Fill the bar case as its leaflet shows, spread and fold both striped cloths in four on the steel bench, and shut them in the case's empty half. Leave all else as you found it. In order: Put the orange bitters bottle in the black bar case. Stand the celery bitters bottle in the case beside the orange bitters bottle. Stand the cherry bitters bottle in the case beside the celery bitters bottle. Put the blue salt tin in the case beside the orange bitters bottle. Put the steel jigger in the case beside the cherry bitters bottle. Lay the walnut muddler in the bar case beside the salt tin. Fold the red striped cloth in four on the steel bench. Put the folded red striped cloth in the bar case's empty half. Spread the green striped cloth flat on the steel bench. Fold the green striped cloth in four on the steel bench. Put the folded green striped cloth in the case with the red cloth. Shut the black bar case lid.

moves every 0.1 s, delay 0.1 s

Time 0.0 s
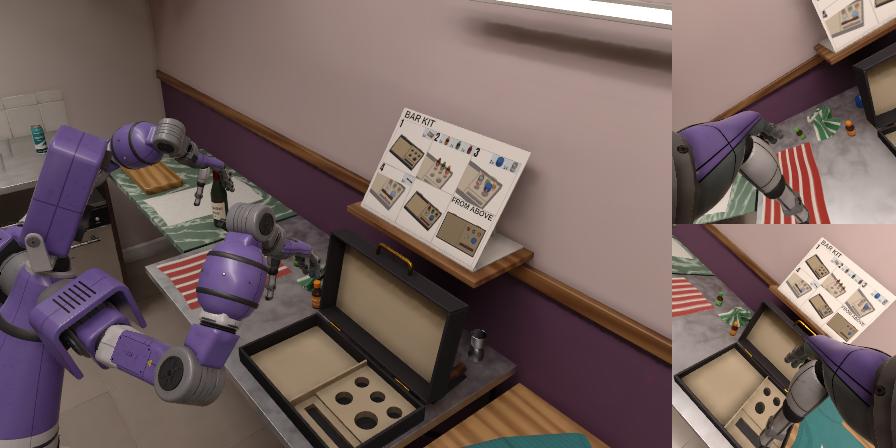C529 R477670498500600500564500577096t515488623i521606624m504606625r487607622e439674432 L417669601500600500436500423096t515512623i521394624m504394625r487393622e334649602

hold
R500501500
R501505501501501501500
R503512502501502503500
R505521503502503505500
R506530507503503508500
R505538512503503509500e508529508
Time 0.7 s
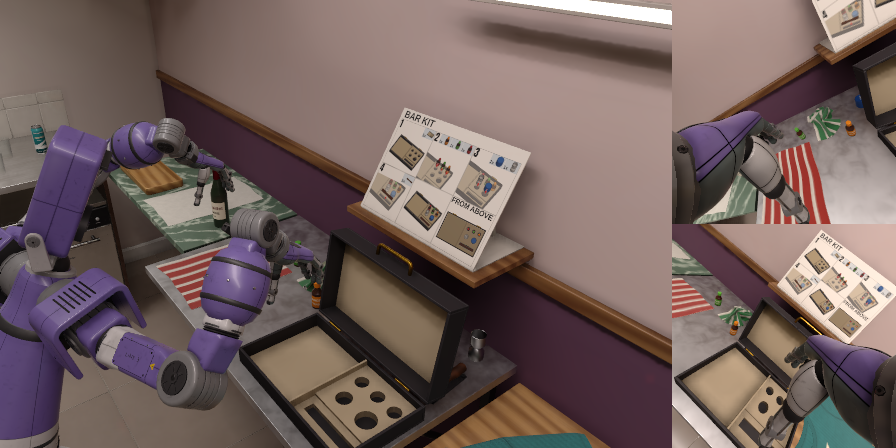C529 R478677499495600502566502575096t515488623i521606624m504606625r487607622e441681433 L417669601500600500436500423096t515512623i521394624m504394625r487393622e334649602

R503544519503503511500e508535511
R498549529504502512500e510540518
R493552539503501513500e510543524
R485552549503499512500e510545532
R475548561503497511500e510544541
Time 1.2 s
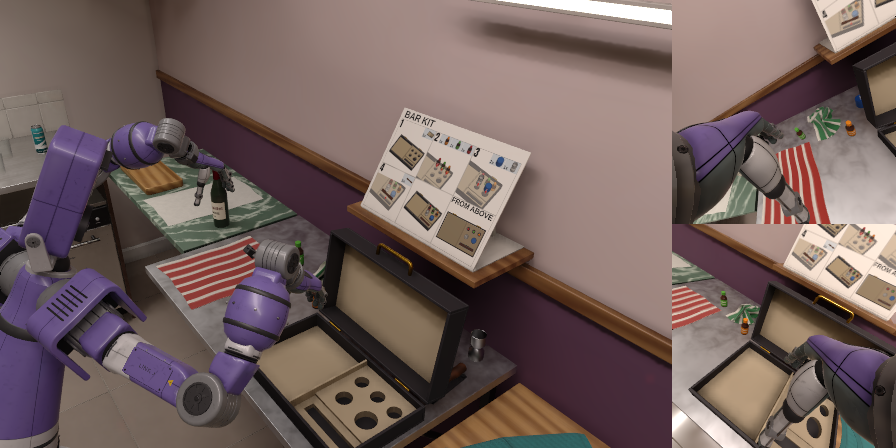C529 R476701513474596508567512573096t515488623i521606624m504606625r487607622e446702443 L417669601500600500436500423096t515512623i521394624m504394625r487393622e334649602

R465542569503494510500e508541548
R452536578503491509500e507537558
R442526581503489507500
R431516581503488504500
R422506577503486501500
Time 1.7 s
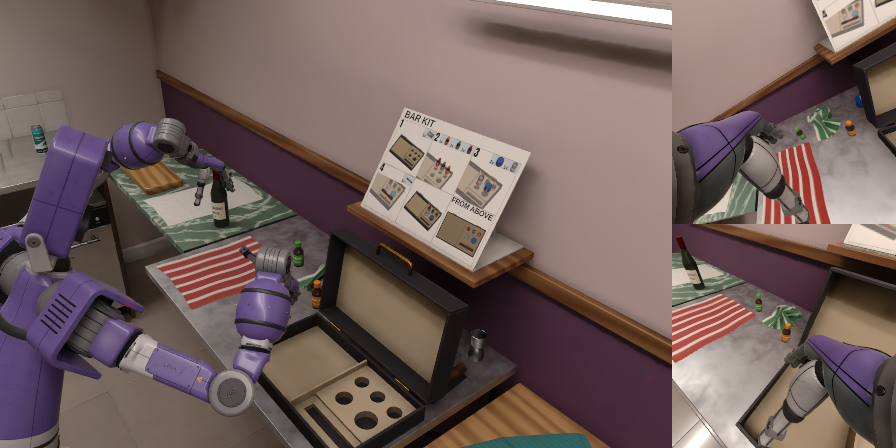C529 R452720552458590507553519583096t515488623i521606624m504606625r487607622e449719474 L417669601500600500436500423096t515512623i521394624m504394625r487393622e334649602

R413499570503485498500e493505571
R411494559504485496500e489497566
R408491549505484495500e485493564
R412490537505485494500e483489559
R417491526505486492500e481486553
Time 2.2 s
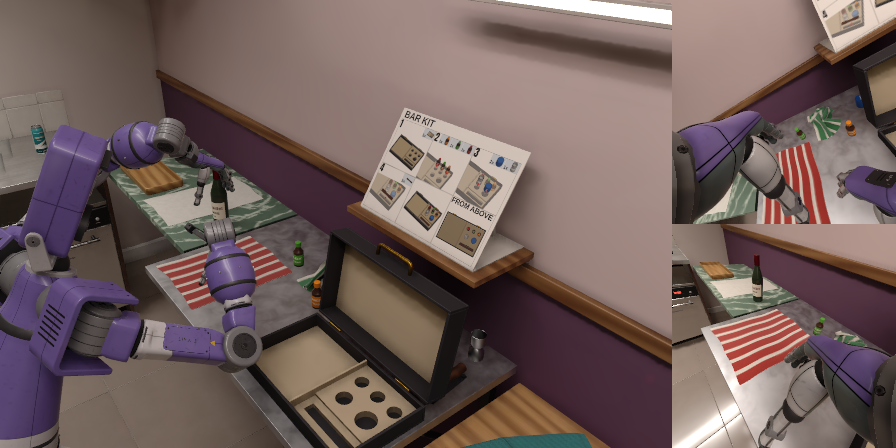C529 R407718583462593500529512595096t515488623i521606624m504606625r487607622e442717509 L417669601500600500436500423096t515512623i521394624m504394625r487393622e334649602

R423492517505487492500e480484547
R433494510505488493500e481484539
R445496505505490494500e483486531
R457498501504492495500e485488523
R468499499503494496500e488491517
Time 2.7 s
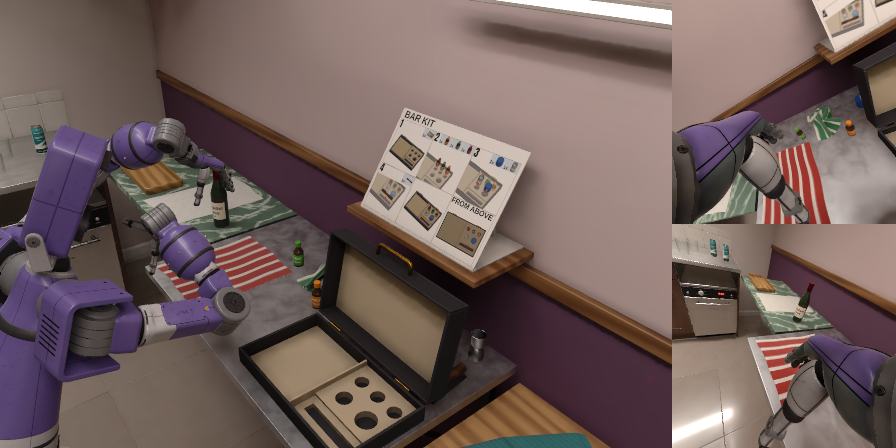C529 R372715590476597502509501600096t515488623i521606624m504606625r487607622e433709529 L417669601500600500436500423096t515512623i521394624m504394625r487393622e334649602

R480500499502496497500e492494511
R491500500
hold
hold
hold
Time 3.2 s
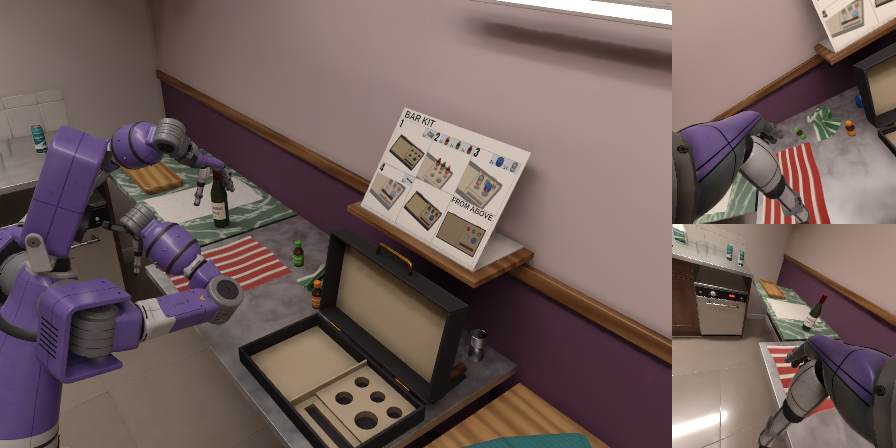C529 R365715590479598503505498600096t515488623i521606624m504606625r487607622e430708532 L417669601500600500436500423096t515512623i521394624m504394625r487393622e334649602

L488500502500503499500
L475500503500508497500
L460499506500512495500
R499500500 L449499507501516494500
L444499508501517495500e436520520
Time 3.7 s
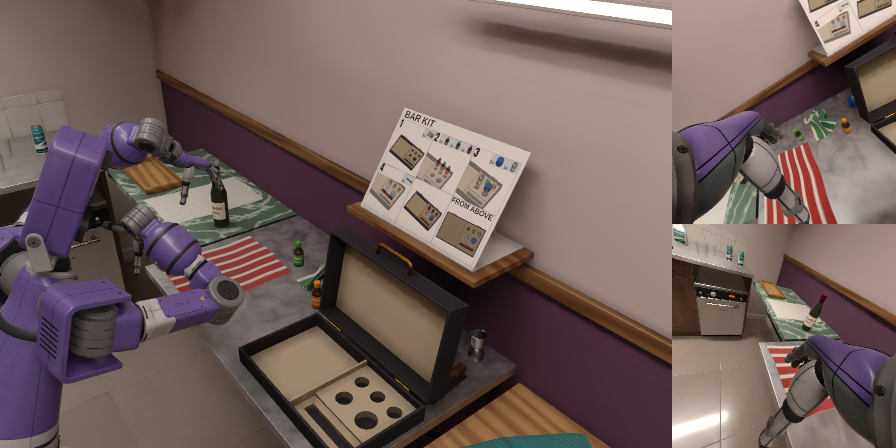C529 R365715590479598503505498600096t515488623i521606624m504606625r487607622e430708532 L402669603507600501425505434096t515512623i521394624m504394625r487393622e316654610

L443499508500517495500e434520513
L443499508500518494500
L446500507500517494500
L455499506500514496500
L468499505500510497500
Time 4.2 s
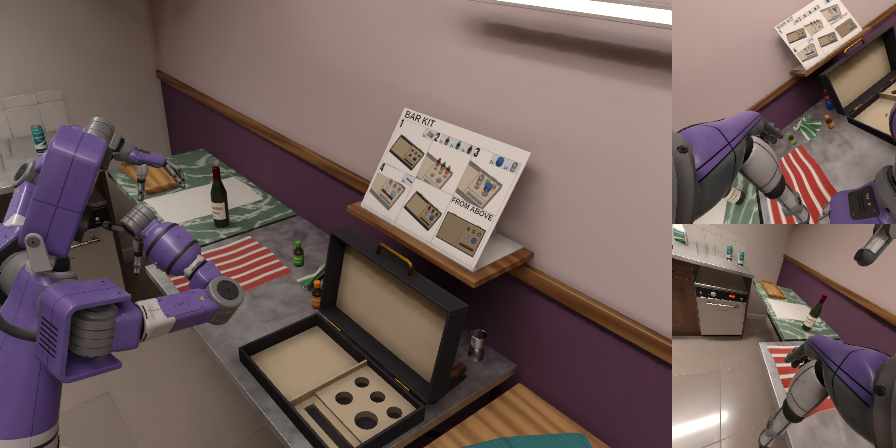C529 R365715590479598503505498600096t515488623i521606624m504606625r487607622e430708532 L375668607517599499410515459096t515512623i521394624m504394625r487393622e284666613

L483499503500506499500
hold
L500500500
hold
B501500499
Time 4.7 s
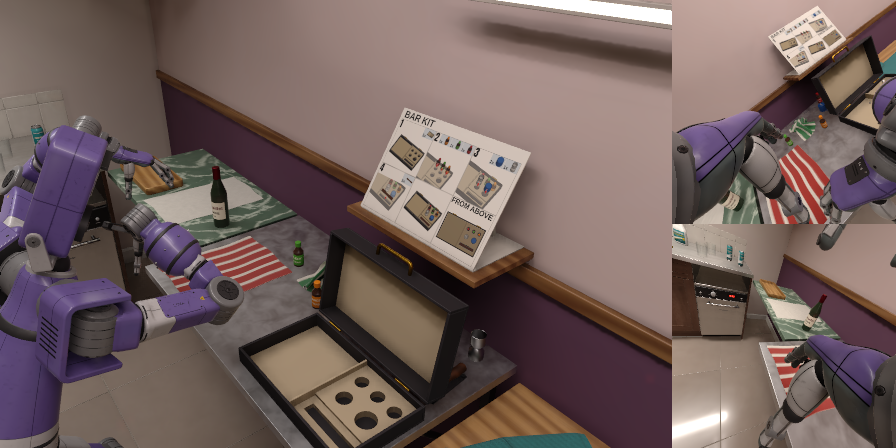C529 R365715590479598503505498600096t515488623i521606624m504606625r487607622e430708532 L370668607518598498408516463096t515512623i521394624m504394625r487393622e280669612

B506499493
B517496480
B530492465
B543488452
B552486440
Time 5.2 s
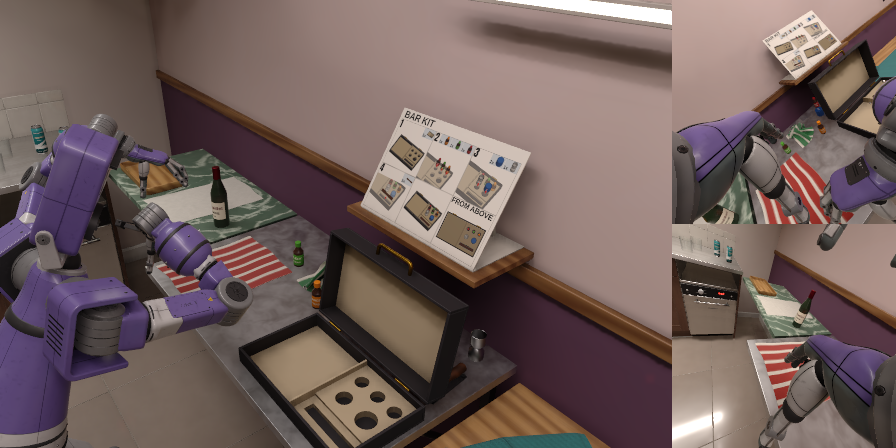C529 R382715592480598505514498599096t515488623i521606624m504606625r487607622e443708529 L389668609518598497405516472096t515512623i521394624m504394625r487393622e300669623

B559484432
B562482427
B562482428
B560482430
B558483433
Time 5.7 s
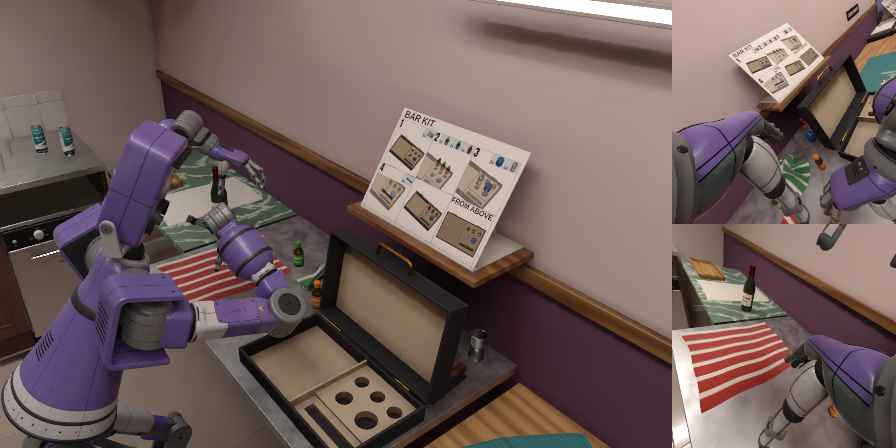C529 R434715593481598510539498592096t515488623i521606624m504606625r487607622e476708516 L445668608516598492401516497096t515512623i521394624m504394625r487393622e362668643

B550486443
B540489453
B528492466
B516496480
hold
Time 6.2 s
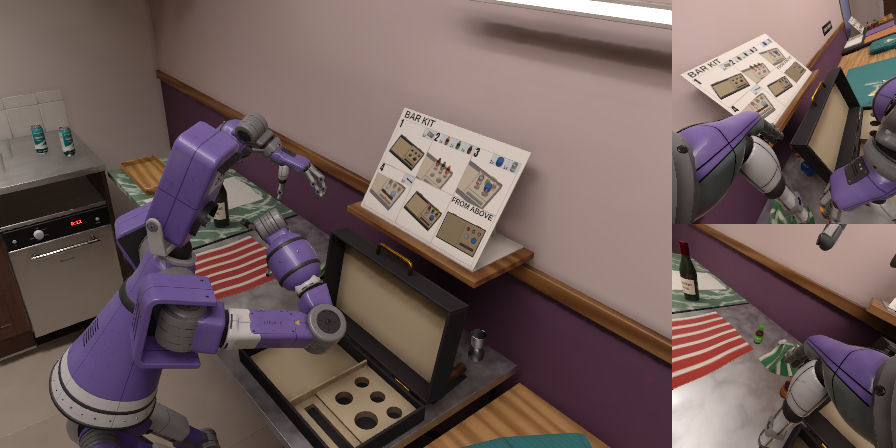C529 R465715586482598513552498585096t515488623i521606624m504606625r487607622e494708504 L479668599514599490402515512096t515512623i521394624m504394625r487393622e401668647

hold
hold
hold
hold
hold
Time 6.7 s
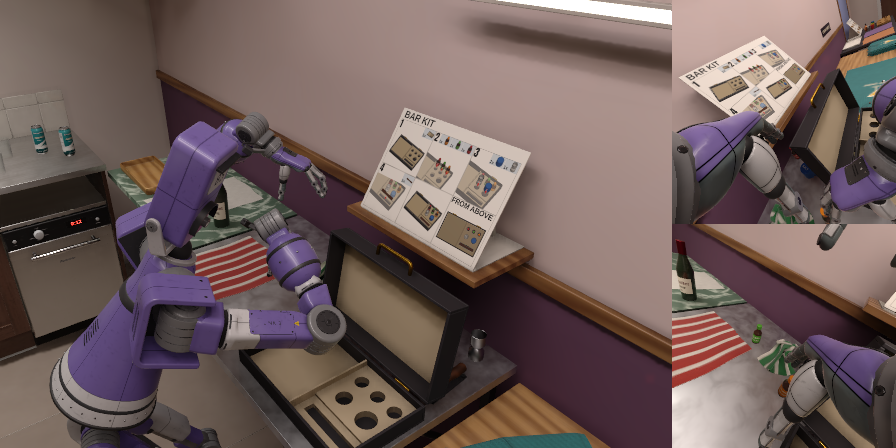C529 R464715586483598513552498585096t515488623i521606624m504606625r487607622e494708504 L478668599515598490402516512096t515512623i521394624m504394625r487393622e401669647

hold
hold
hold
R507506505500501498500t500502501i500498501m500498500r500498500e502495497
R515513512499502496500t500507501i500493501m500492500r500492500e504490497
R525519521497504495500t500511501i500489501m500488500r500488500e502491503
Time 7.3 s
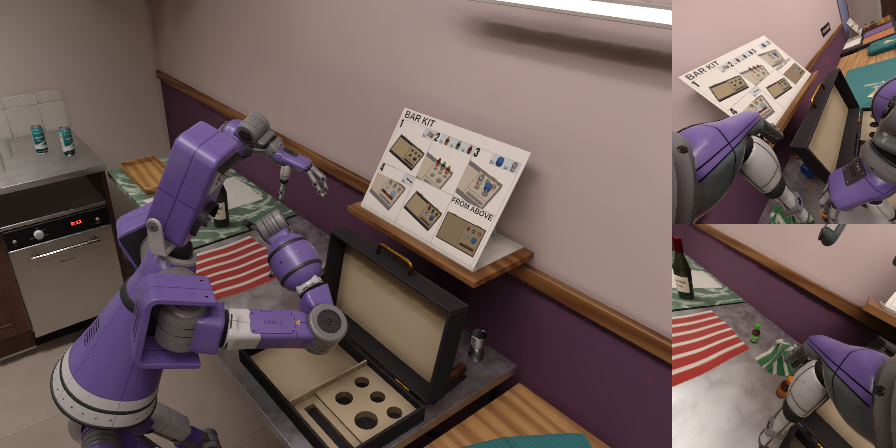C529 R467718589486598512553497584096t515491624i521603625m504604625r488604622e495706503 L478668599515598490402516512096t515512623i521394624m504394625r487393622e401669647

R532522527496506493500t500513500i500487500m500488500r500488500
R535524532494507493500t500512500i500489500m500488500r500488500
R534523532493508493500t500512500i500489500m500488500r500488500
R527518526494507494500t500514500i500488500m500488500r500488500
R520513519495506495500t500513500i500488500m500488500r500488500
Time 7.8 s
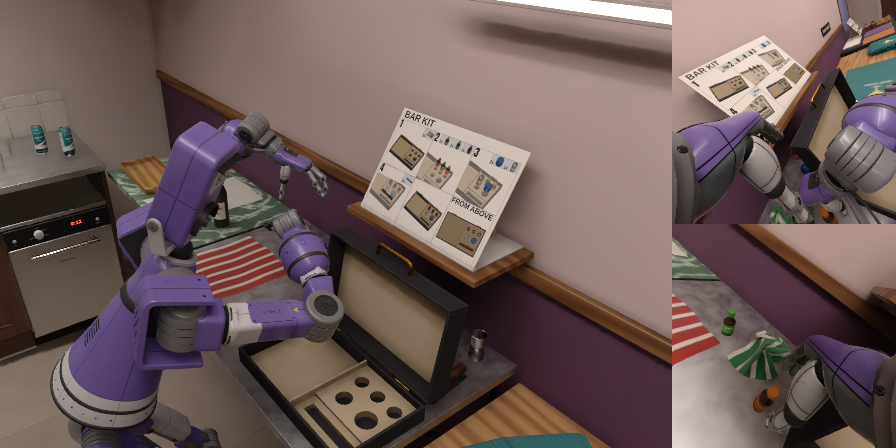C529 R484729603497600502563500578058t515510624i521583625m504584625r488584622e492703514 L478668599515598490402516512096t515512623i521394624m504394625r487393622e401669647

R511506511t500501500i500499500m500499500r500495500
Rt500509499i500495499m500497499r500495500
R500500500t500499500i500497500m500497500r500498500
Rt500503500i500495500r500496500
Rt500501500i500497500m500496500
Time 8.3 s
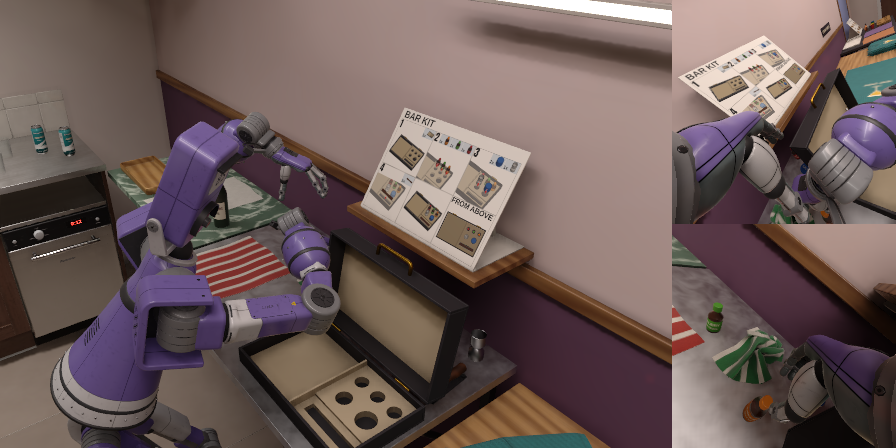C529 R487731606500600500565500576043t515518624i521575625m504576625r488575622e490703516 L478668599515598490402516512096t515512623i521394624m504394625r487393622e401669647

Rt501512498i500494499
R500503500t500501500i500499500m500499500
R500507500t500509498i500494499m500496499
R500513500t499496501i500502500m500499500
R501519501
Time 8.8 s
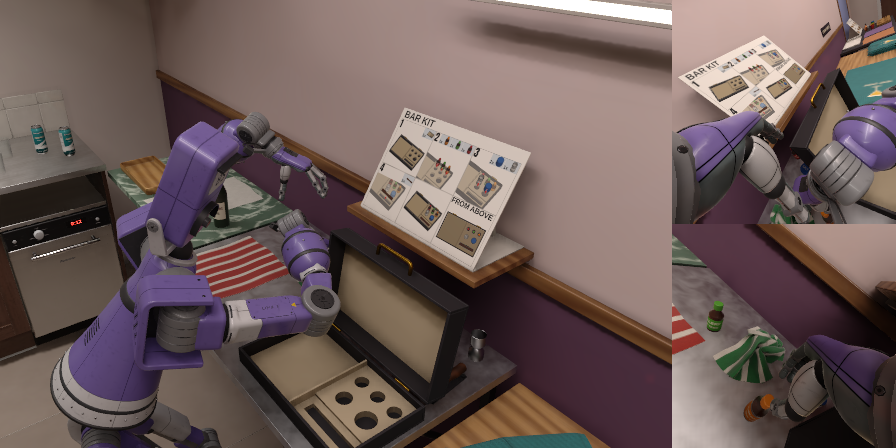C529 R487733606500600500565500576030t515526623i521569624m504572625r488574622e490704516 L478668599515598490402516512096t515512623i521394624m504394625r487393622e401669647

R501522501i500504501e499509497
R501523501e499509497
R501520500
R501517500
R501510500
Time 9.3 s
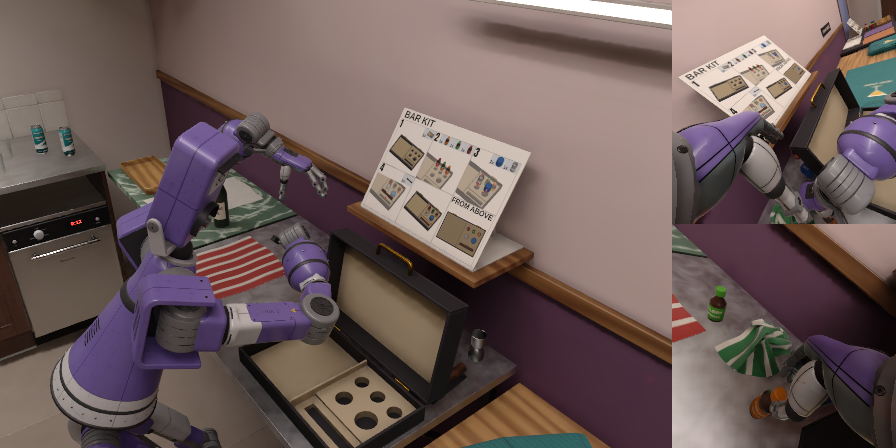C529 R487744606500600500565500576037t515521624i521573625m504573625r488574622e489709515 L478668599515598490402516512096t515512623i521394624m504394625r487393622e401669647

R500504500
hold
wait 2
Rt500505500i500495500m500496500r500495500
hold
Ri500495500m500496500r500495500
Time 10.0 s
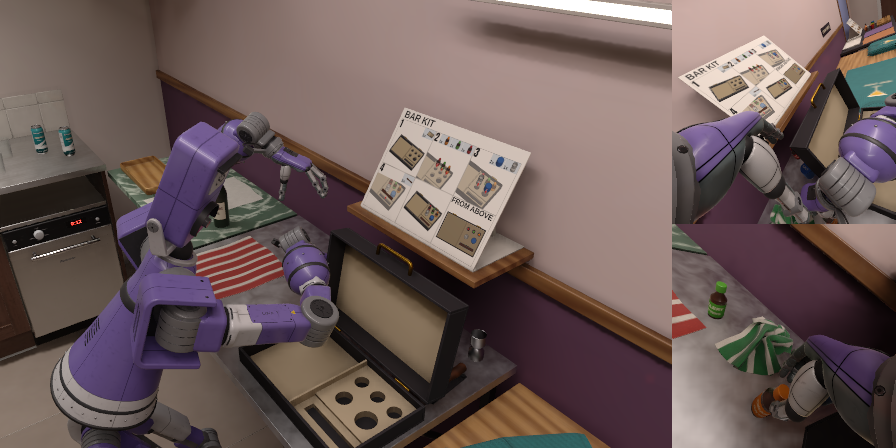C529 R487745606500600500565500576033t515523624i521571625m504571625r488571622e489710515 L478668599515598490402516512096t515512623i521394624m504394625r487393622e401669647

Rt500504500i500495500m500496500r500495500
Rt500504500i500495500m500496500r500495500
Ri500495500m500496500r500495500
Rt500504500i500495500m500496500r500495500
Rt500504500i500495500m500496500r500495500
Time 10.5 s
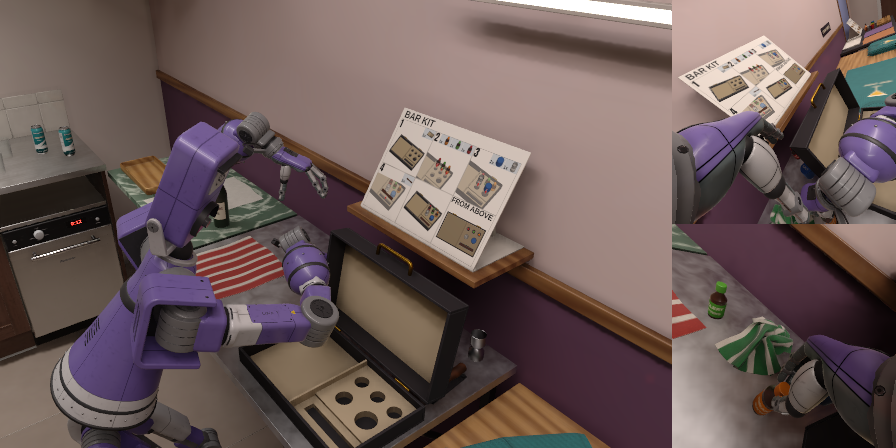C529 R487745606500600500565500576021t515528624i521563626m504565625r488564622e489710515 L478668599515598490402516512096t515512623i521394624m504394625r487393622e401669647

Rt500504500i500494500m500496500r500495500
Rt500499500i500499500m500496500r500494500
Rm500496500r500494500
Rm500495500r500494500
Rt501507499i500495499m500500499r500498500
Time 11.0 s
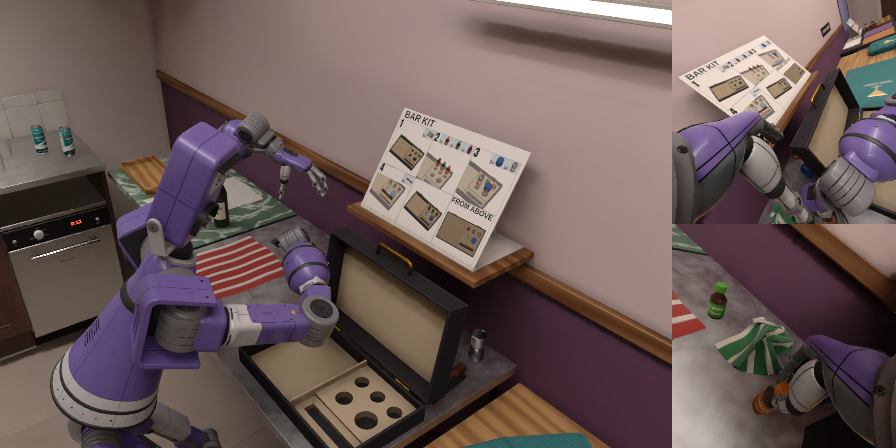C529 R487745606500600500565500576017t515528625i521560626m504560625r488555622e489710515 L478668599515598490402516512096t515512623i521394624m504394625r487393622e401669647

Rt501514497i500492498m500500499
Rt502518495i499490497m500499499
Rt501513496i499492497m500497499
R500497500i499491497
R500490500m500496498
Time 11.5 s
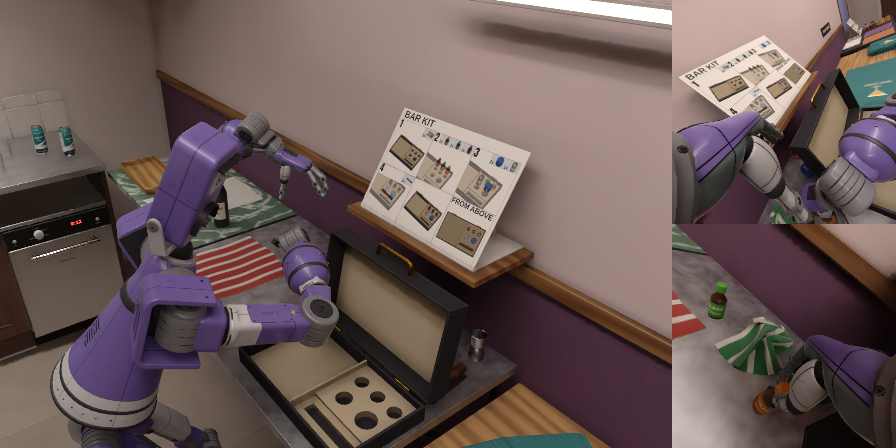C529 R487745606500600500565500576013t515532624i521559626m504561625r488554622e489710515 L478668599515598490402516512096t515512623i521394624m504394625r487393622e401669647

R495481494500499499500
R486473483499496499500
R477469472499493499500
R473468466499492499500t502514496i500490497e511486482
R473470461498491499500t502516495i500489496m501496498e511485479
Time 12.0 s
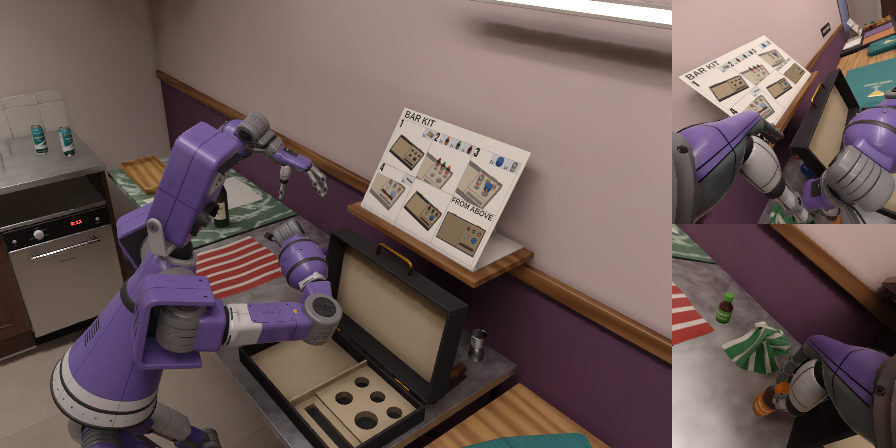C529 R481733598501600500560499580013t515531624i521559626m504560625r488554622e493705509 L478668599515598490402516512096t515512623i521394624m504394625r487393622e401669647

R477472457497490498500i499488496m501495498
R487477452498492499500t502516495
R501484449499498500500
R515491448499502501500
R526498450499505501500
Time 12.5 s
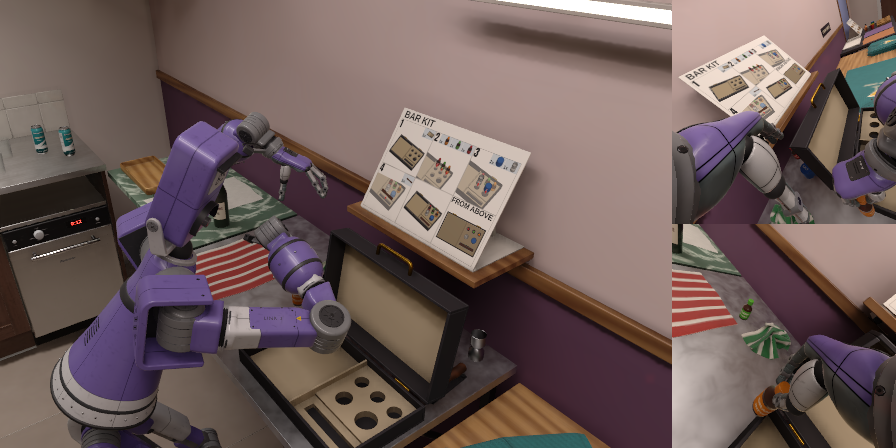C529 R475722574504600499551499586013t515532624i521559626m504560625r488554622e498702491 L478668599515598490402516512096t515512623i521394624m504394625r487393622e401669647

R532502454499506501500
R534504455500506501500e496501441
R534504456500506501500
R535504456500506500500
R536504455500506500500
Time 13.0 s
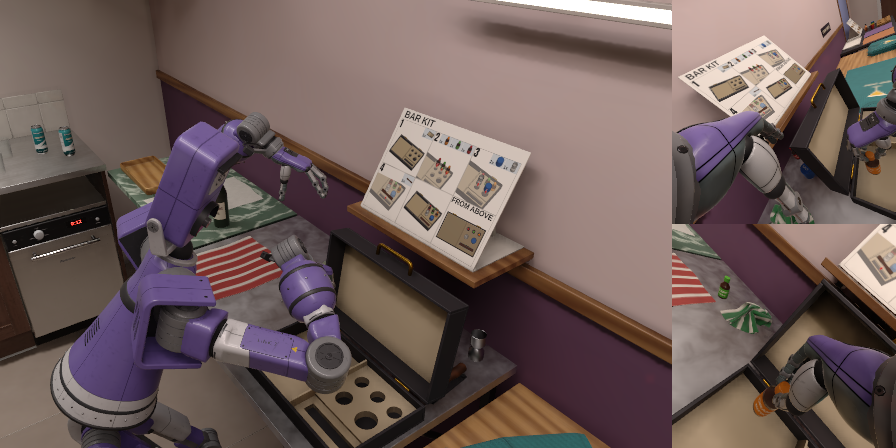C529 R492723550502600498560500580013t515532624i521559626m504560625r488554622e495703461 L478668599515598490402516512096t515512623i521394624m504394625r487393622e401669647

R534504456500506501500
R534504456500506501500
R535504456500506500500
R536504455500506500500
R534504456500505500500e475488464
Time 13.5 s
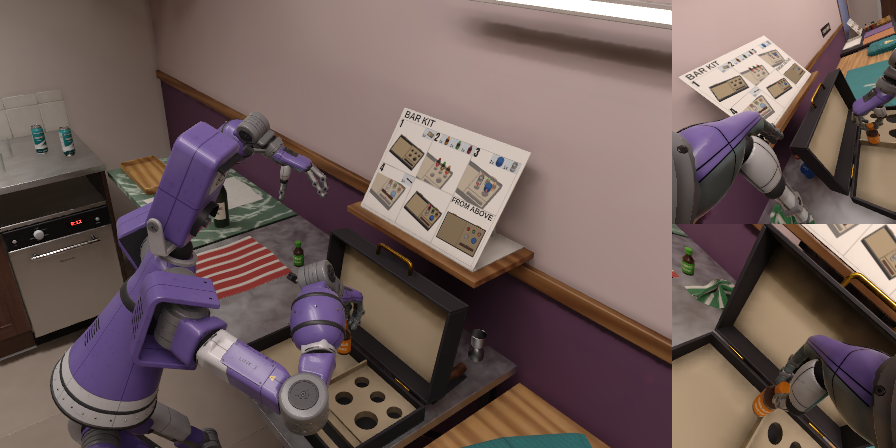C529 R510725527501600499568500573013t515532624i521559626m504560625r488554622e484701437 L478668599515598490402516512096t515512623i521394624m504394625r487393622e401669647

R535504455500506500500
R534504456500506500500
R535505456501506500500
R535504456501506500500
R531504460500505500500
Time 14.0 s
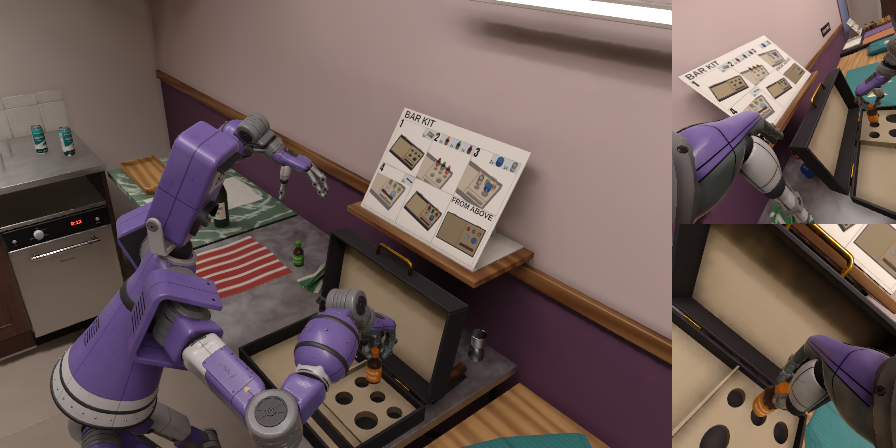C529 R528728504501600500575500566013t515532624i521559626m504560625r488554622e473696424 L478668599515598490402516512096t515512623i521394624m504394625r487393622e401668647

R523503470500504500500
R515501480500503500500
R507500492
R502500498
hold
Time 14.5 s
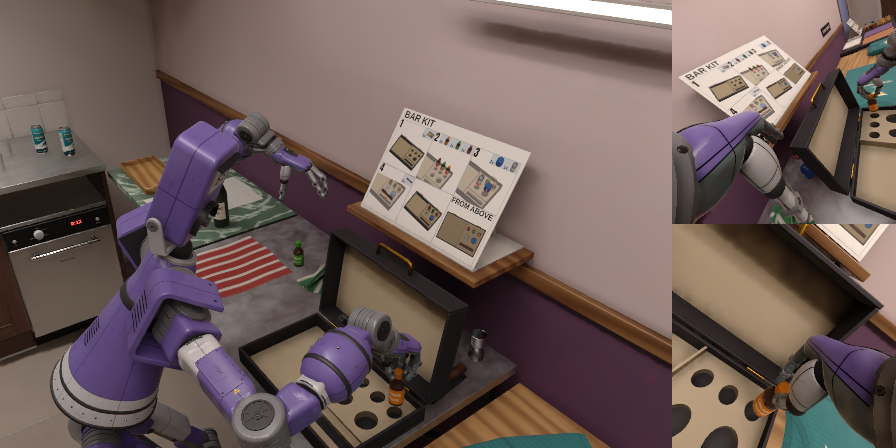C529 R537729493500600500578500562013t515532624i521559626m504560625r488554622e470695422 L478668599515598490402516512096t515512623i521394624m504394625r487393622e401668647

hold
R499505499501500500500
R499511498502500500500
R499516497503500500500
R500517497503500500500
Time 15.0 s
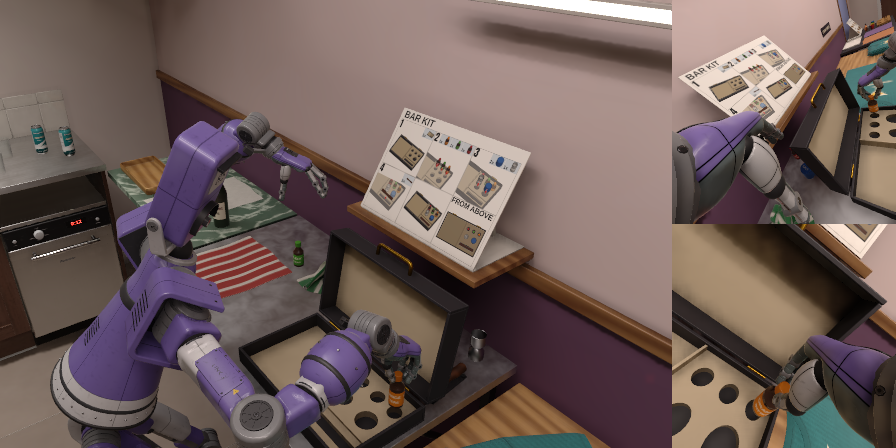C529 R537732492500600502578499562013t515532624i521559626m504560625r488554622e469695421 L478668599515598490402516512096t515512623i521394624m504394625r487393622e401668647

R500514498
R500509499
R500504500
hold
hold
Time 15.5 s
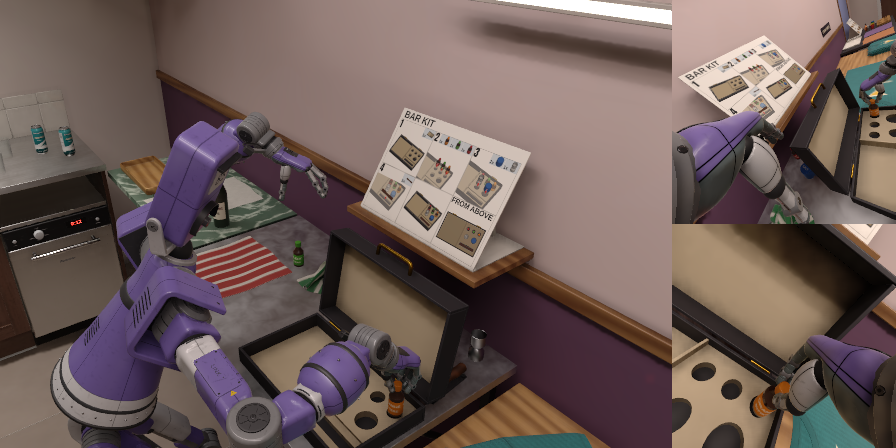C529 R537737491500600504578498562013t515532624i521559626m504560625r488554622e468695420 L478668599515598490402516512096t515512623i521394624m504394625r487393622e401668647

hold
R499501500
R499503500
R499505500
R500505500
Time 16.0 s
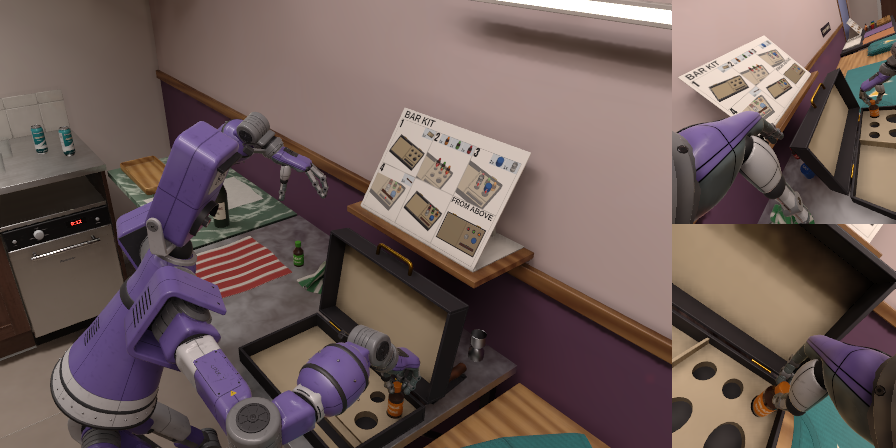C529 R537738492500600504578498562013t515532624i521559626m504560625r488554622e467696420 L478668599515598490402516512096t515512623i521394624m504394625r487393622e401668647

R500506500
R500506500
R500506500t503516495i499487495
R500505500
R500505500
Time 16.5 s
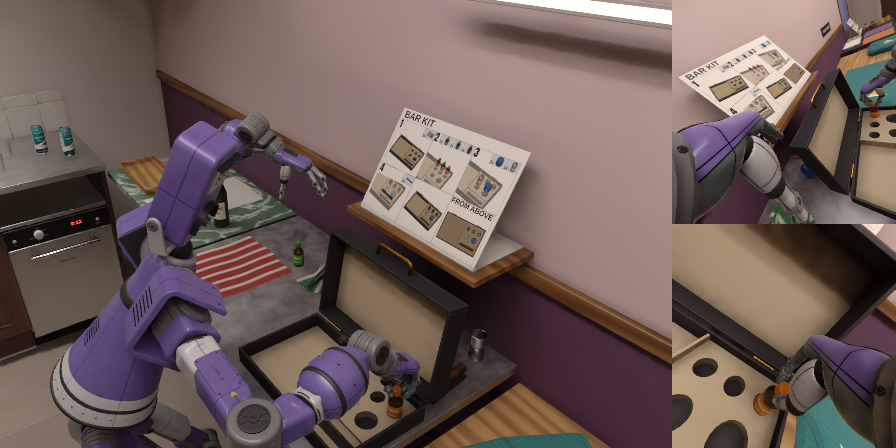C529 R537741492500600504578498562013t515531624i521559626m504560625r488554622e467696420 L478668599515598490402516512096t515512623i521394624m504394625r487393622e401668647

R500505500
R500506500
R500506500
R500500500
hold
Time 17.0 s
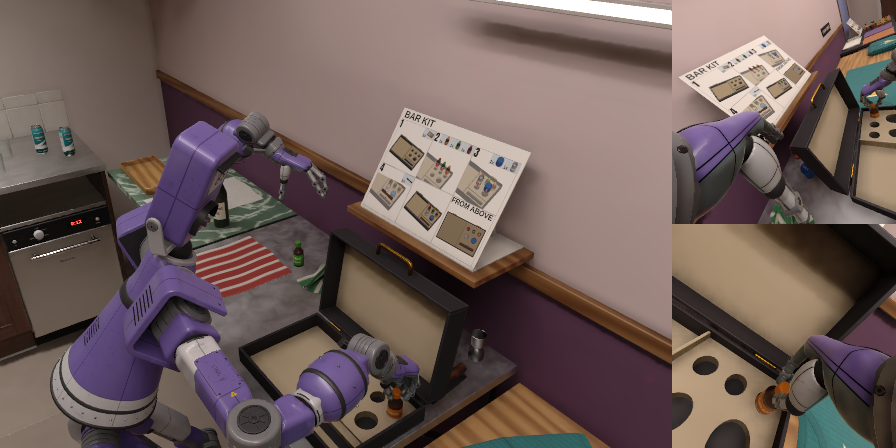C529 R537743492500600504578497562013t515531624i521559626m504560625r488554622e467697420 L478668599515598490402516512096t515512623i521394624m504394625r487393622e401668647

Rt502516495m500497499
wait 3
Rt502515496i500488496 Lm500501500r500501500
Rt501507498i500494498m500498499 Lt500494501i500506501m500506500r500506500
Rt500499500i499500500m500501500 Lt500489501i500511501m500512500r500512500
Ri499501500r500501500 Lt500488501i500512501m500512500r500512500
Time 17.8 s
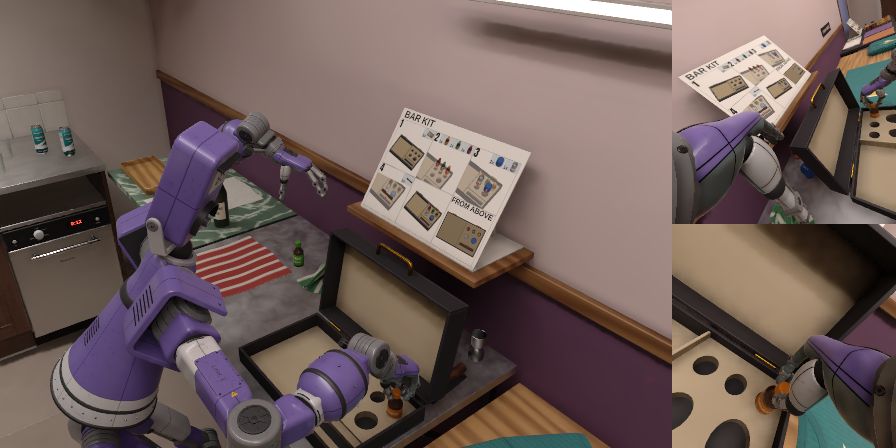C529 R537743492500600504578498562014t515530624i521559626m504560625r488554622e467697420 L478668599515598490402516512091t515506624i521401625m504400625r488399622e401668647

Rt500499500i500502500m500502500r500502500 Lt500487500i500512500m500512500r500512500
Rt500498500i500502500m500502500r500503500 Lt500488500i500511500m500512500r500512500
Rt500497500i500503500m500504500r500504500 Lt500488500i500511500m500512500r500512500
Rt500494500i500508499m500506500r500511500 Lt500487500i500511500m500512500r500512500
Rt500496500r500512500 Lt500489500i500511500m500511500r500511500
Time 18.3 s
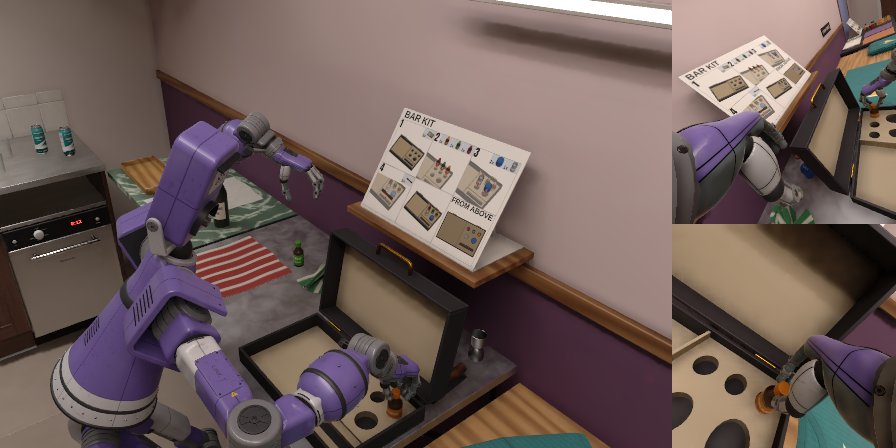C529 R537743492500600504578498562023t515526624i521564626m504565625r488559622e467697420 L478668599515598490402516512053t515487624i521419626m504419625r488419622e401668647

Rt500499500i500505500 Lt500495500i500502500m500501500r500505500
Lt501483497i500509498m500505499r500504500
Lt500499500i500503500m500503500
Rm500501500 Lt500493499i500507499m500505499
Lt499506501i500498501m500501500
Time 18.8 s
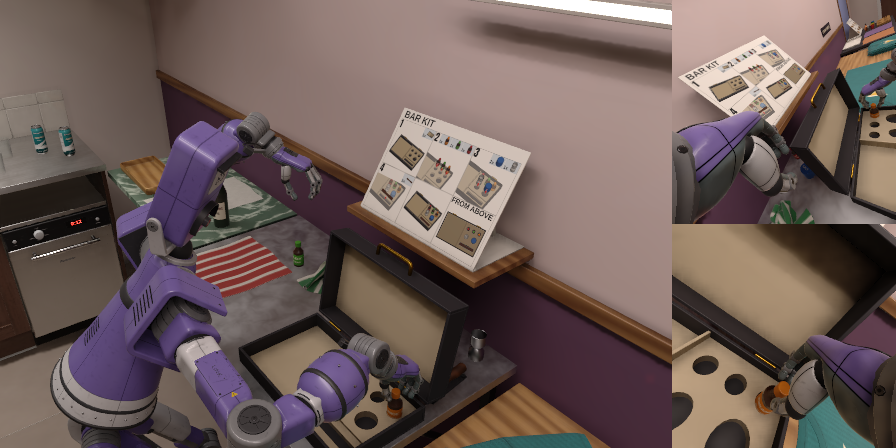C529 R537743492500600504578498562028t515525624i521569626m504568625r488569622e467697420 L478668599515598490402516512032t515475624i521429625m504427625r488426622e401668647

hold
R499496500 L500504504500498500500
R499489500 L499511511500494501500
R501479498 L497520520500490502500
R503471497 L496528529500485503500
R509465490499503501500 L497532534500483503500
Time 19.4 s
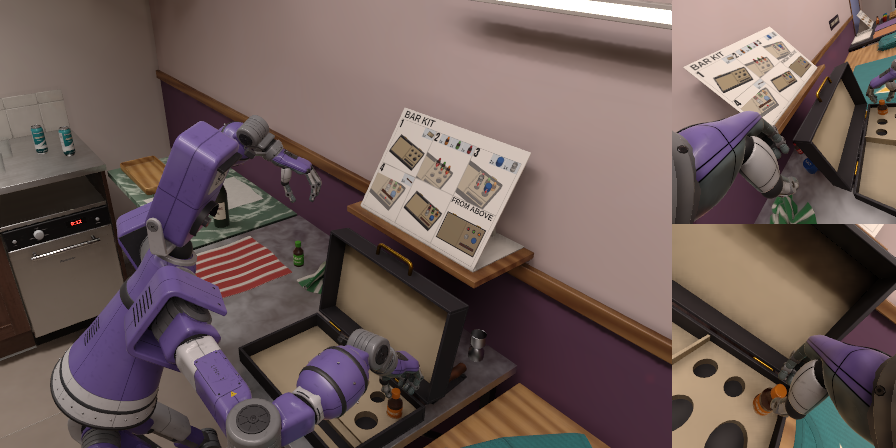C529 R537737491500600504578497562029t515525624i521569626m504569625r488569622e467695420 L477674605514599491401514502037t515479624i521427626m504427625r488426622e395672649

R517461481498506501500 L497533535500482503500
R520465478497507500500 L497533534500482503500
R517474481497505500500 L496533533501482503500
R511484488498503500500 L496533534501483503500
L497532534500483503500
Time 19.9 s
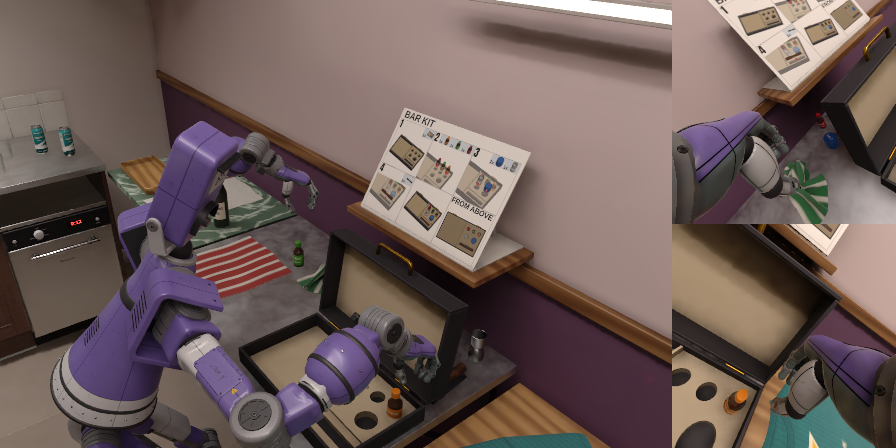C529 R545720482500600500584500555029t515525624i521569626m504569625r488569622e471694422 L475691623511599496405509470037t515479624i521427626m504427625r488426622e386679650

R501499499 L497533535500482503500
L497533534501482503500
R500500500 L496533534501482503500
L496533534501483502500
L497533534500482502500
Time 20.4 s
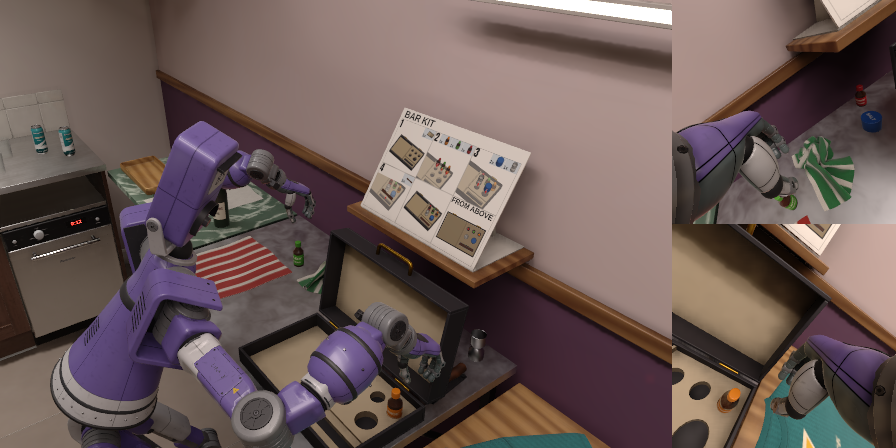C529 R545720482500600500584500555029t515525624i521569626m504569625r488569622e471694422 L473709641506600498419504441037t515479624i521426626m504427625r488426622e380683650

L497532534500482503500
L497533534501482503500e500503501
L497533534501483503500
L497528530501485503500
L497523523500488502500
